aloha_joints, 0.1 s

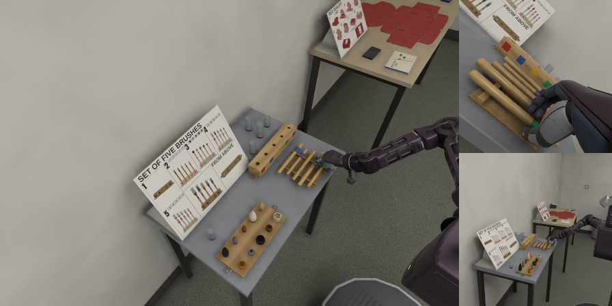R joints 91 60 -117 117 12 -46 91, 541 -192 24, 34 5 -94, 93 13 34, 22, tips 12 22 104, 20 57 105, 5 57 105, -8 34 55, -18 33 50. Torso joints 526. Base. Camera 212 546 1058, 49 -40 -77, -69 -72 -7
[1.588, 1.043, -2.037, 2.043, 0.214, -0.802, 1.594, 0.28, 0.012, 0.022, 0.104, 0.020, 0.057, 0.105, 0.005, 0.057, 0.105, -0.008, 0.034, 0.055, -0.018, 0.033, 0.050, 0.526, 0.000, 0.000, 0.000]

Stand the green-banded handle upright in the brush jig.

[1.588, 1.044, -2.037, 2.043, 0.214, -0.803, 1.595, 0.16, 0.012, 0.028, 0.104, 0.020, 0.053, 0.105, 0.005, 0.052, 0.105, -0.008, 0.034, 0.056, -0.018, 0.033, 0.051, 0.526, 0.000, 0.000, 0.000]
